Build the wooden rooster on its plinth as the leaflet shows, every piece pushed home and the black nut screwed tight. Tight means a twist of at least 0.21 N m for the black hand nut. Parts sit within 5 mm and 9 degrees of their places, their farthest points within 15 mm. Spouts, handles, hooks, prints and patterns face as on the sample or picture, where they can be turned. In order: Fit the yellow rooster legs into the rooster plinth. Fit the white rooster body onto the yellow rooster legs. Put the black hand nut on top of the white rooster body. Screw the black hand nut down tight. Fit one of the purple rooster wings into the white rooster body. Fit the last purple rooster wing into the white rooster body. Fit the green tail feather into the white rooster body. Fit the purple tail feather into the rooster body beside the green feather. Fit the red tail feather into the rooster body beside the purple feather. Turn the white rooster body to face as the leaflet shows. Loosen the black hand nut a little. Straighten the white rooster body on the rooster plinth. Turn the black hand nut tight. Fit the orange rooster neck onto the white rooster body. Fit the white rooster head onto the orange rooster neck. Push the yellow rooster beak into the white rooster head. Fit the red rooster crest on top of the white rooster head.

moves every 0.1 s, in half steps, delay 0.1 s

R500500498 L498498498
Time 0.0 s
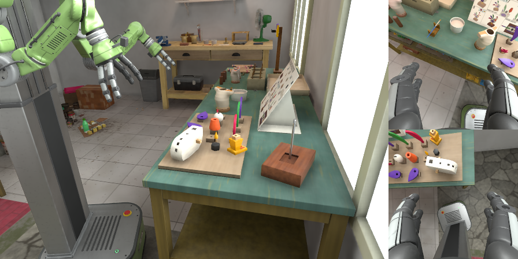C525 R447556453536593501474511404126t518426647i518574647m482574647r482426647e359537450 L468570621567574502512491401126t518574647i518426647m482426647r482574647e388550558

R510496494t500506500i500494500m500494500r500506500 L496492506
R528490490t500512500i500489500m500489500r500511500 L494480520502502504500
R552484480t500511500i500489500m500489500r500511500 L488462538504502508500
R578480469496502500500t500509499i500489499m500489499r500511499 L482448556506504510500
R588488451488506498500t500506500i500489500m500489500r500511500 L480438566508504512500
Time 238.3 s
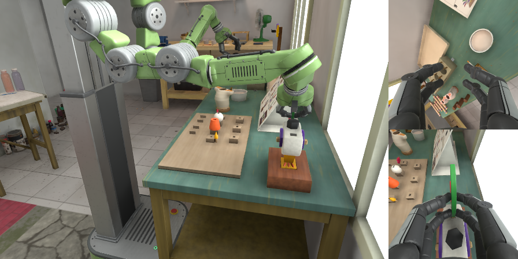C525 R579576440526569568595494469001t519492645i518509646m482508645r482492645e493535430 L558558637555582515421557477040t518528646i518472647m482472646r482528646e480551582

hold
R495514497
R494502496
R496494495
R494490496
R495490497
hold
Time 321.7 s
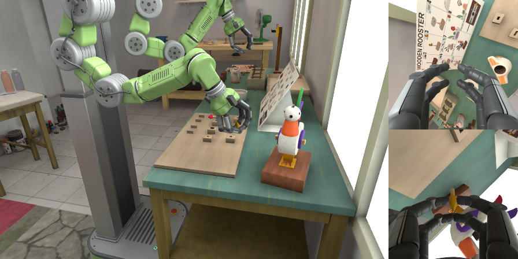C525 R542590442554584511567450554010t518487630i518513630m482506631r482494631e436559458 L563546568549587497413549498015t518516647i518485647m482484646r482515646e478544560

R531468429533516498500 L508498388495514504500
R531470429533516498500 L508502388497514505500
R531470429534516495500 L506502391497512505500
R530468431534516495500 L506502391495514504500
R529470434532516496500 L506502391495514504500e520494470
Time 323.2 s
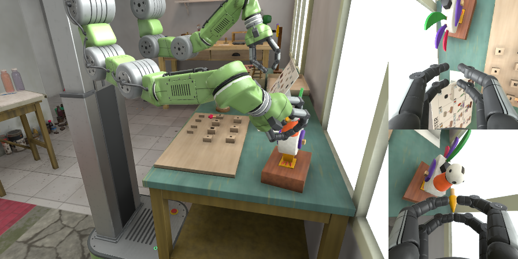C525 R566572401569556545570431480010t518487630i518513630m482506631r482494631e465543425 L570551480533591476412539526015t518516647i518484647m482484646r482516646e493537532

R499496504i499485491 L506516397495512504500
Ri499485491e504498499 L507516399497512503500e531486446
Ri499485491 L509520400496512501500
Ri498485491 L510522402494512502500
Rt501509495i498485491 L509524406494512502500
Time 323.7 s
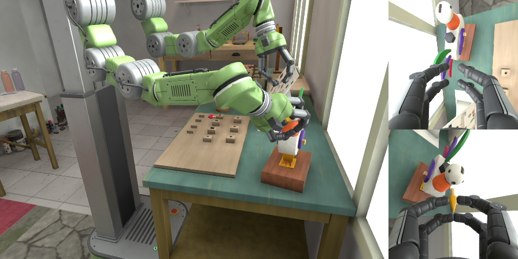C525 R566572401569556545569431480010t518487630i518513630m482506631r482494631e465543425 L572557452527592471414537535015t518516647i518484647m482484646r482516646e500532517

Ri498485491 L510528415496510501500
Ri498485491 L511536425496508501500
Ri498485491 L513542437496506501500
Ri498485491 L514544460
Ri498485491 L512540479497502499500
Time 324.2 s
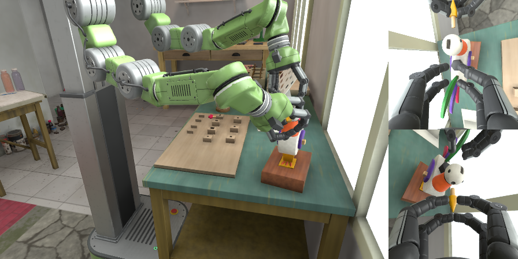C525 R566572401569556545569431480010t519487630i518513630m482506631r482494631e465543426 L574566431522592467415535540015t518516647i518484647m482484646r482516646e506526506

Ri498485491 L507526496
Ri498485491
Ri498485491
Ri498485491
Ri498485491
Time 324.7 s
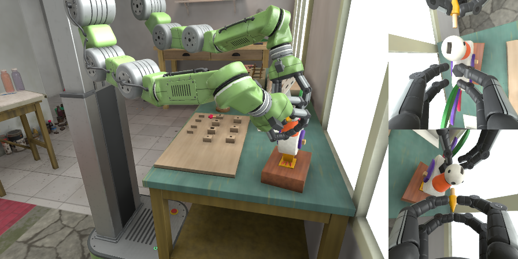C525 R566572401569556545569431480010t519487630i518513630m482506631r482494631e465543426 L576570429523591466416536540015t518516647i518484647m482484646r482516646e507526504

Ri498485491
R499498504i498485491 L499500504
R500498506i498485491 L500498506
Ri498485491
Ri498485491
Ri498485491
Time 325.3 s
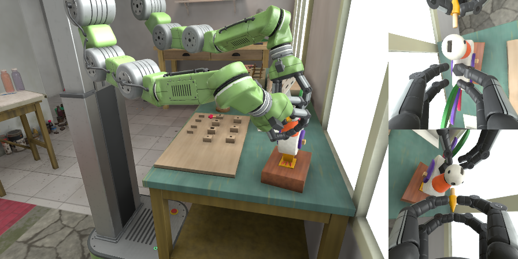C525 R566572402569556545569431480010t519487630i518513630m482506631r482494631e465543426 L576570430523591466416536540015t518516647i518484647m482484646r482516646e507526504

R497498503i499485491
R498498507502500499500i499485491 L496498499
R502498514504502499500i499485491 L492498494
R506500519504502499500i499485491 L488496489
R506500519i499485491 L488496489
R506500517i499485491 L491496492
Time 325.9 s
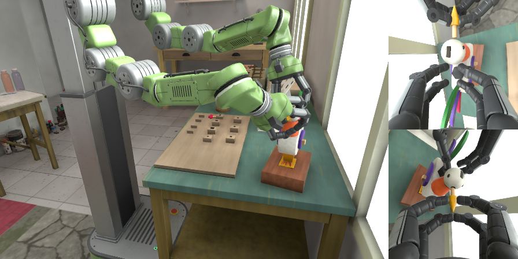C525 R567572404570555546569431478010t519487630i518513630m482506631r482494631e465544427 L575570428523591466416536541015t518516647i518484647m482484646r482516646e507526503

R505502515i499485491 L494496494
R504502513i499485491 L494496496497500499500
Ri499485491
Ri499485491
hold
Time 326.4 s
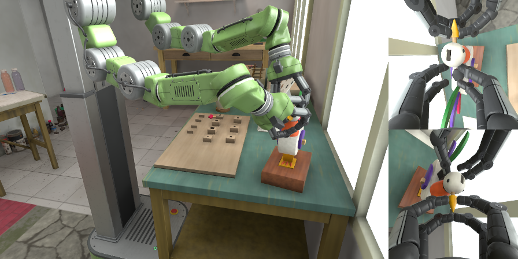C525 R568573406570555546569431478010t519487630i518513630m482506631r482494631e465544428 L574570427523591466416536540016t518516647i518484647m482484646r482516646e506525503

hold
R502500508504498499500t499514492i499478485m500478484r500522484
R507504515506498498500t499520487i499471477m500472475r500528475 L495496497
R509504520504498499500t500520486i499471476m500471474r500529474 L494496496
R509504520502498499500t501521486i499470475m500471474r500529474 L494496494t501500499
R508504516i499470476
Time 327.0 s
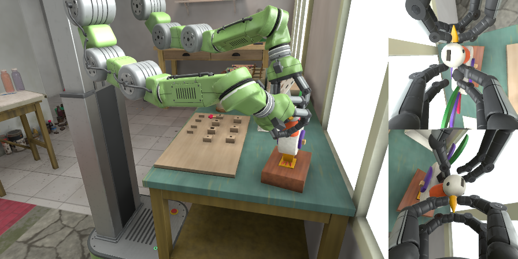C525 R569573408570553548568431477009t519488630i518513629m482505630r482495630e466544428 L574570426523591466416536540017t518516647i518483647m482484646r482516646e506525503

Rt499520487i499470478 L492496494498502501500
Li500502499
Lt501500500
Lt500498499i500506498m500504499r500496499
Lt500495498i500511496m500509497r500491497
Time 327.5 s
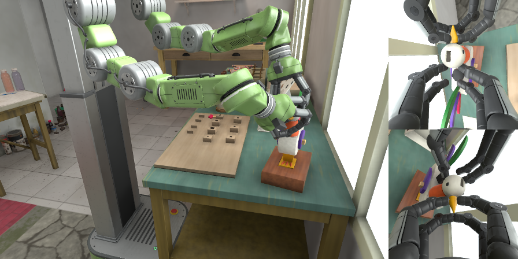C525 R570573409570552549568431476009t518488630i518513629m482505630r482495630e467544428 L574570427523591467416536540018t518516646i518483647m482484646r482516646e506525503

Rt501516491i499476485m500477482r500524482 L494494494t500491497i500516494m500514495r500486495
R502500508t500506497i500490496m500491495r500509495 L496496501t500490497i500517494m500512495r500488495
R501498504t500499500i500499500m500499500r500501500 L498496507t500491497i500515495m500506497r500494497
R501498504t500499500i500501500m500501500r500499500 Lt501495499i500510497m500501500r500499500
R499498504t500499499i500502500m500501499r500499499 L497496503i500506498
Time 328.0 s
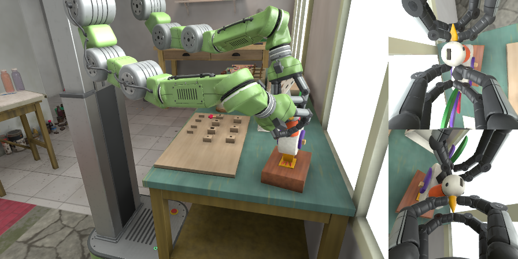C525 R570573409570552549568431477011t518486630i518513629m482506631r482494631e467544427 L575570427523591466416536540004t518510644i518490645m482494643r482506643e506526503

R499498504500500500500t500499499i500503500m500502499r500498499 Lt500502501i500499500m500497501r500504501
Rt500495500i500506501m500506499r500494499 L495494504t500503501i500498500m500496501r500504501
Rt500490501i500511502m500513500r500487500 L498486513i500497501m500495502r500505502
Ri500512502 L500474527t500503501r500504502
Rt500497500i500506501 L495454535t500504501i500495501m500494502r500506502
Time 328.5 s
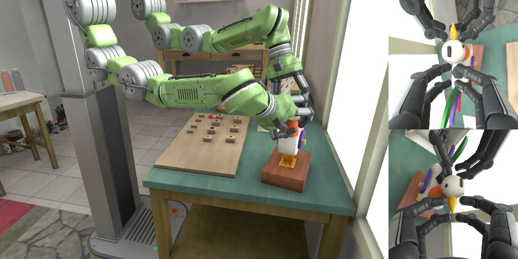C525 R570573409570552550568431477026t518478630i518520630m482514630r482485630e467544427 L575569429523591466416536540008t518512645i518488645m482489645r482511645e506526504

R496496501t500502500i500499501 L488436535t500505501i500494501m500494501r500506501
R485486494t500504500i500496500 L491418537t500509501i500489501m500489501r500511501
R471476488m500501500 L494412546502498499500t500513500i500487500m500487500r500513500
R457466497496496501500i500498500 L496424571502496499500t500510500m500489500r500511500e501488529
R449460519490490501500t500497500i500502500m500503500r500497500e492492502 L493444595501496497500e495510542
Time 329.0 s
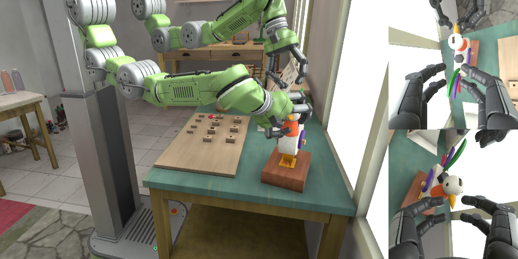C525 R566570407569552549569431477026t518479630i518521630m482520631r482480631e465544427 L574551439524591466416537540032t518525646i518476646m482477646r482523647e505523508

R451462556484480503500t500491500i500508500m500509500r500491500e480498528 L491464613503496497500i500497500e488526552
R458470590480476504500t500487503i500513504m500514504r500486504e492502520 L489478619503494497500e483526556
R465476606478472505500t500489504i500512504 L489484619503494497500
R467480610477470506500 L489490619503494497500
R465482610477470506500r500497501 L490492617503494497500
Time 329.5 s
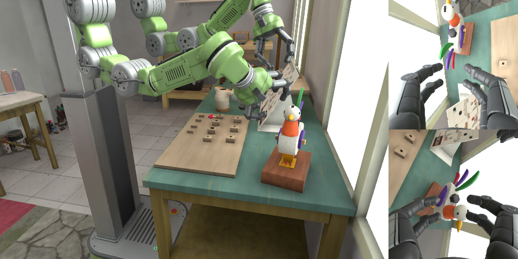C525 R555563425558562552573431501051t518467634i518533634m482533634r482467634e460544435 L571543467529590468416540536040t518528646i518472646m482472646r482528647e501529522

R465482612478470505500 L488494618505494496500
R465484612478470505500 L488496618504496494500
R465484612477470507500 L487498620504496494500
R465488612477470507500e495496537 L487500620503494497500
R465490612478470505500 L487500620503494497500
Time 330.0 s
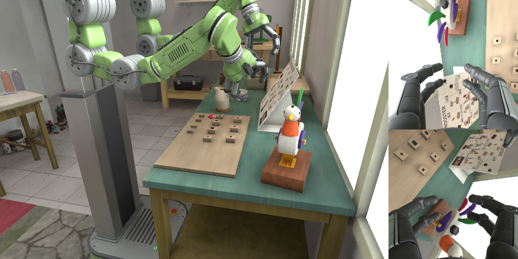C525 R546559453542576550572439533054t518465635i518535634m482534635r482465635e455543448 L569542497535589472416543534040t518528646i518472646m482472646r482528647e493534538

R465494611478470505500 L487500616503496497500
R465494611479470507500 L486500616505496496500
R463500611477468507500 L482502618505494496500
R465506611477470506500 L479502616504494494500
R466516608478472505500 L477502615506494494500
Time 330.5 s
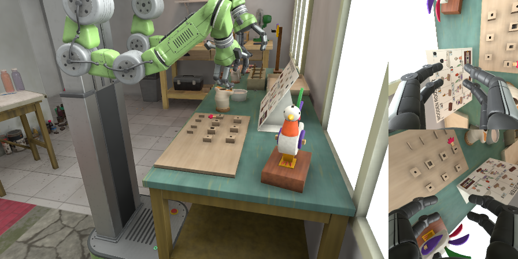C525 R537559481525587542562452562054t518465635i518535634m482535635r482465635e453541457 L565542528540588475417546531040t518528646i518472646m482472646r482528647e484537550

R465526604480472504500 L476502613507496496500
R466536602481472506500 L474504612508496498500
R467544599481474506500 L474504612507494496500
R468552595480476504500 L471504611507494496500
R469556590482476504500 L468504609507496496500
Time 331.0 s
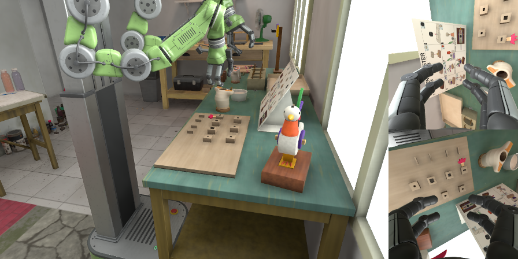C525 R528568508512595529546469583054t518465635i518535634m482535635r482465635e454541467 L559543557545587481418549530040t518528646i518472646m482472646r482528647e476540558

R470562588482476504500e505506522 L465504611508496498500e496520527
R471568585484478503500 L462506609510496497500
R472572581484478503500 L464506609510494497500
R473576578484480503500 L462506607510496497500
R474580574486480502500 L459506606509496495500
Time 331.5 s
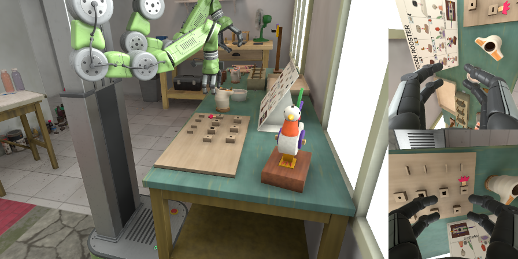C525 R521586530504599515528485595054t518465635i518535634m482535635r482465635e456543478 L551545587548587489418549530040t518528646i518472646m482472646r482528647e473543565

R475582571486482502500 L456506605509496495500
R477582564488484502500 L456506603510494497500
R481582557490484501500 L456506603511494496500
R485568539494488502500 L456508603511496496500
R492550520498494501500 L454508604511496496500
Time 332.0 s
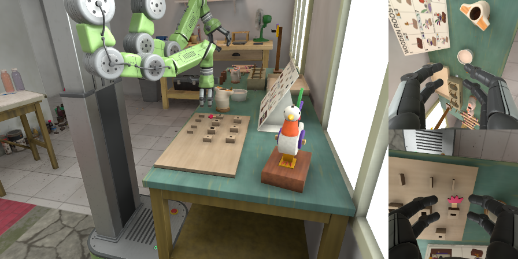C525 R515607547500600502513498599054t518465635i518535634m482535635r482465635e460547491 L540547615552585497419551531040t518528646i518472646m482472646r482528647e470545572

R495526504 L451508602511496496500e491496537
R497508499 L450506598511496496500e490494533
L453506589511496496500
L460506572510496499500
L478502543506496500500
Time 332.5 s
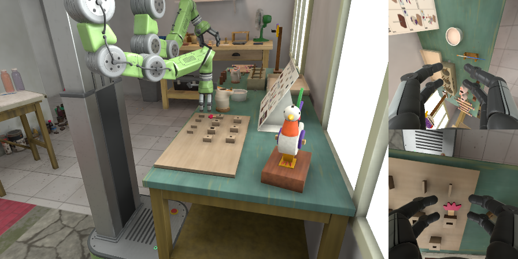C525 R515612548499600502512498599054t518465635i518535634m482535635r482465635e461549492 L528549641555583506420550533040t518528646i518472646m482472646r482528647e468545582

L492500513
L497498499
hold
hold
hold
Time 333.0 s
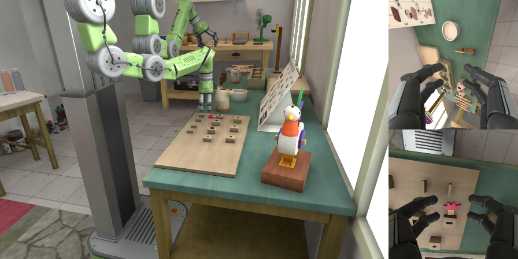C525 R515612548499600502512498599054t518465635i518535634m482535635r482465635e461549492 L527549644555583508420550533040t518528646i518472646m482472646r482528647e468545584

L497498497
R497498497 L498498494
hold
hold
hold
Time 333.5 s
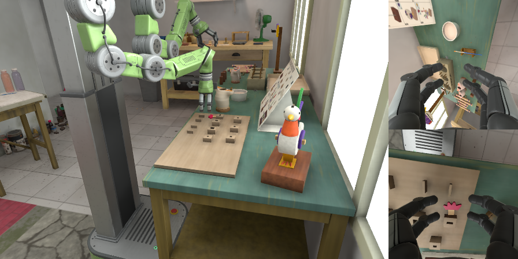C525 R515612548499600502512498599054t518465635i518535634m482535635r482465635e460549492 L527549644555583508420550533040t518528646i518472646m482472646r482528647e468545584

R497500499
L492500507
L482502527504500499500
L473502547506498498500
L470504556508498498500
L473502547506498498500
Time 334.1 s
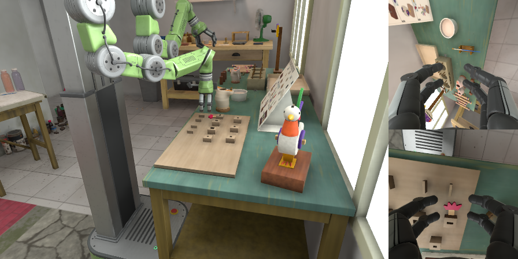C525 R515612548499600502512498599054t518465635i518535634m482535635r482465635e460549492 L524550649555583510420549534040t518528646i518472646m482472646r482528647e467546586

L483502525
L493498504
hold
hold
L497498499
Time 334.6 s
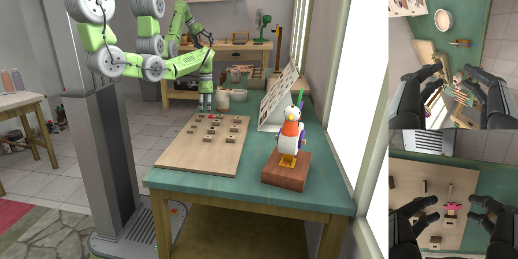C525 R515612548499600502512498599054t518465635i518535634m482535635r482465635e460549492 L521551656556582512420549534040t518528646i518472646m482472646r482528647e466546590

hold
R497514499497500499500
R497532497495500497500
R496542495
R497538497
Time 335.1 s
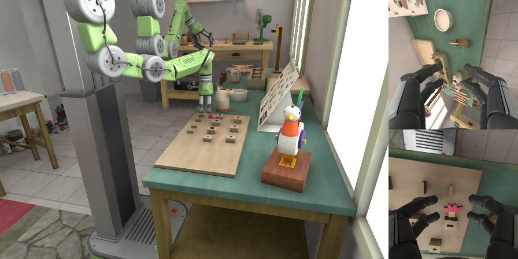C525 R514616548500600500512500599054t518465635i518535634m482535635r482465635e460550493 L521551656556582512420549534040t518528646i518472646m482472646r482528647e466546590

R497524497
R497508499
hold
hold
R498504501
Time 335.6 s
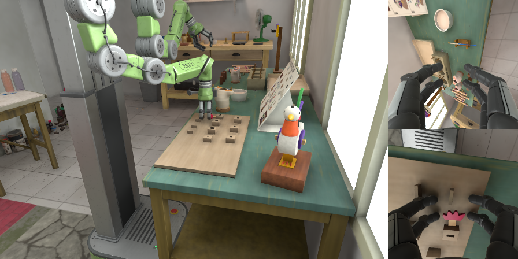C525 R514621548500600500512500599054t518465635i518535634m482535635r482465635e460551493 L521551656556582512420549534040t518528646i518472646m482472646r482528647e466546590

R498508501t500502497i500497496m500498496r500502496
R497508499t500505496i500495496m500495496r500505496
R497510499i500495497
Rt500501500i500498500m500498500r500502500
Rt500503500i500495499m500495499r500505499
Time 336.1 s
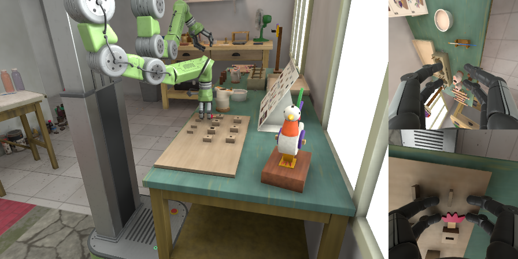C525 R514623548500600500512500599045t518470631i518531631m482530631r482469631e460552493 L521551656556582512420549534040t518528646i518472646m482472646r482528647e466546590

Rt500505498i500492497m500492497r500508497
Rt500505498r500508497
Rt500505498i500493498m500491497r500509497
Rt500497501i500505502m500502501r500499501
R499500498
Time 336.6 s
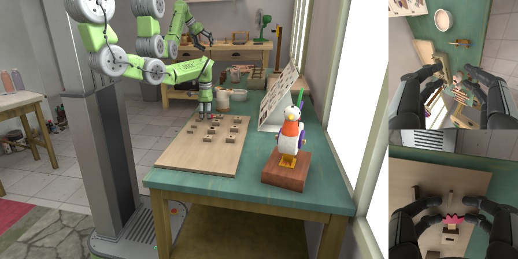C525 R514623548500600500512500599031t518475629i518522628m482527629r482472630e460552493 L521551656556582512420549534040t518528646i518472646m482472646r482528647e466546590

hold
Rm500502502
R499498498i500502501r500498501
Ri500502501
R497500499m500502501
Rr500501500
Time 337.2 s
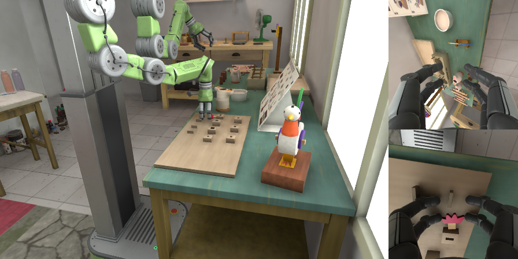C525 R514623548501600500512500599043t518471630i518529631m482529631r482471631e460552493 L521551656556582512420549534040t518528646i518472646m482472646r482528647e466546590

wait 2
Rm500503501r500499500
R499498498500498500500t501497501i500503500m500505501r500497500
R501498496500492500500t501496501
R504498492500484500500i500502500m500505501
Rt500496500m500503500
R500500494500494500500t500496500
Rt500496500
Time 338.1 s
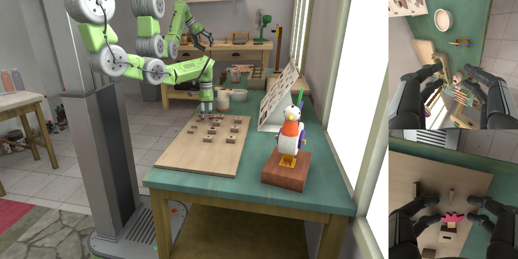C525 R515622548500600500505500600047t519469631i518532631m482534631r482468631e461552493 L521551656556582512420549534040t518528646i518472646m482472646r482528647e466546590

Rt499504500i500495500m500494499r500505500
Rt499510500m500488499r500510500
Ri500495500r500505500
Rt500505500i500495500m500501500r500501500
Rt500502500i500495500m500502499r500500499
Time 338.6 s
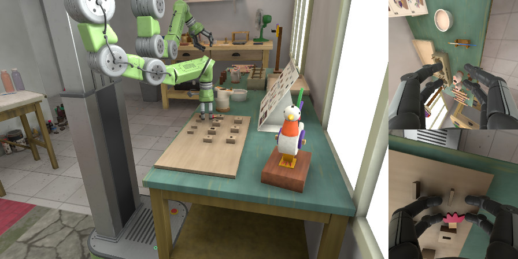C525 R515623547500600500504500600035t518476631i518527631m482529631r482472631e461552493 L521551656556582512420549534040t518528646i518472646m482472646r482528647e466546590

Rt500497499i500498499m500497498r500504498
Rt500501498i500495497m500490497r500509497
Rt500504497i500491495m500485495r500513495
Ri500491496m500487496r500512496
Rt500506498i500491497m500490497r500510497
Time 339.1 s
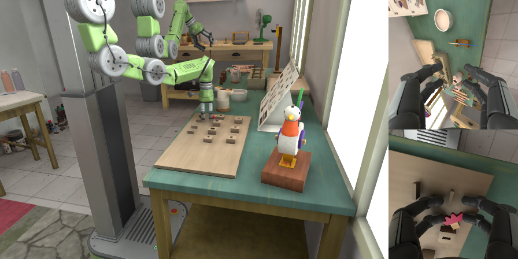C525 R515623547500600500504500600027t518478629i518520628m482522628r482479628e461552493 L521551656556582512420549534040t518528646i518472646m482472646r482528647e467546590

Rt500505499i500494499m500492498r500507498
Rt500497503i500507505m500504504r500495504
Rm500506504r500492504
Rm500508505r500490505
Rm500504501r500496501
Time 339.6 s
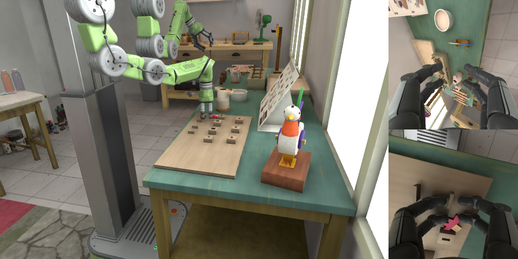C525 R515623547500600500504500600022t518480629i518518629m482519630r482481630e461552493 L521551656556582512420549534040t518528646i518472646m482472646r482528647e466546590

Rm500501500
Rm500500499r500501499
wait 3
R497482499t500494500i500506500m500505500r500495500
R497466499500502500500t500489501i500510500m500510500r500490500
R503468501504512505500r500491500
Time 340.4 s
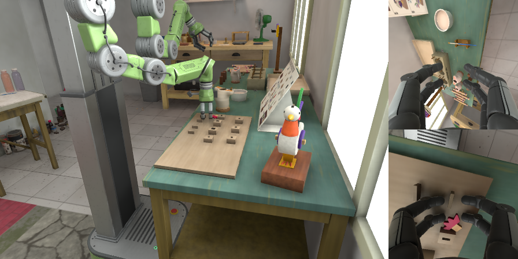C525 R515622547500600500504500600029t518477630i518522631m482523630r482477630e461552492 L521551656556582512420549534040t518528646i518472646m482472646r482528647e466546590

R506480500505524509500i500506500
R511488501506532513500t500499500
R513492502507534515500t500500499
R511496503508536516500
R511496501508536516500
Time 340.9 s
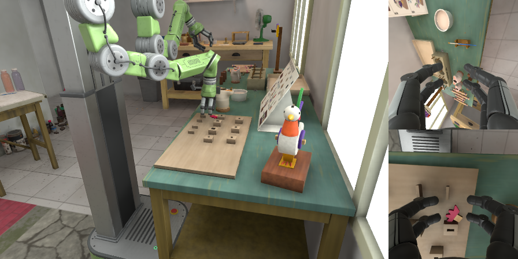C525 R517617548492600505524497597048t518468631i518532631m482532631r482468631e465548493 L521551656556582512420549534040t518528646i518472646m482472646r482528647e466546590

R511496501507536515500
R511496501509534514500
R509494501509534514500
R509496501507536515500
R511496501507536515500
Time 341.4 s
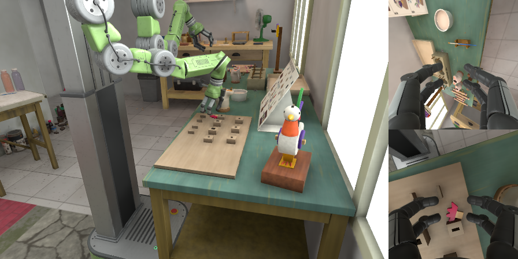C525 R520616549482597516554497584048t518468630i518532631m482532631r482468631e470544492 L521551656556582512420549534040t518528646i518472646m482472646r482528647e466546590

R508498499507532515500
R506504500508526510500
R504514501504518507500
R499522498
R499522498
